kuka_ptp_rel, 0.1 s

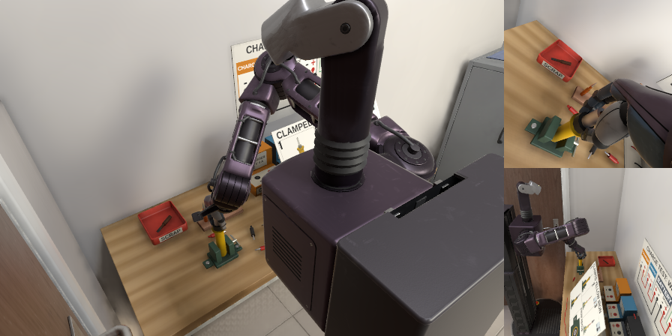R joints 111 -2 -122 129 59 -79 142, 364 64 122, 0 1 -100, 100 -7 0, 15, tips 2 26 103, 19 52 105, 7 55 105, -8 36 47, -18 35 43. Torso joints 655. Base. Camera -189 265 697, 71 -40 -58, -52 -85 -6

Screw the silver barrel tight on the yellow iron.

PTP_REL {A1 -0.03, A2 -0.09, A3 0.01, A4 -0.03, A5 0.03, A6 -0.03, A7 0.04}
GRIP(0.6)
